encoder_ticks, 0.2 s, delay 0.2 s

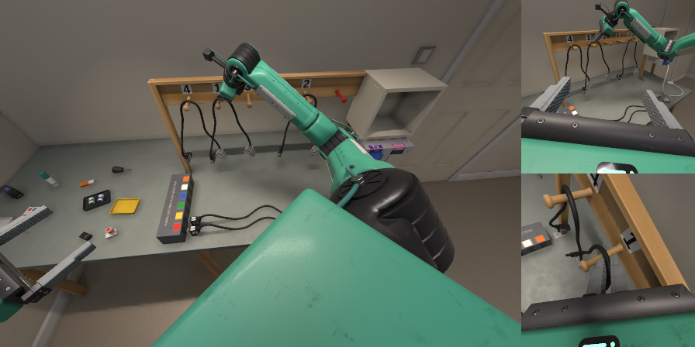R joints 40 52 -15 105 -135 86 -16, 680 -462 450, 69 -7 -72, 40 -79 46, 8. L joints 15 18 -6 131 86 -69 139, 471 70 471, 24 -97 -7, -96 -22 -16, 110. Torso joints 774. Camera 109 -59 802, 45 -48 -75, -73 -68 0
2509,2644,1875,3240,510,3023,1864,8,2222,2255,1980,3535,3024,1259,3631,110,774

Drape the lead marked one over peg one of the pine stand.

2487,2657,1887,3242,519,3010,1860,33,2222,2255,1979,3534,3025,1259,3631,110,774
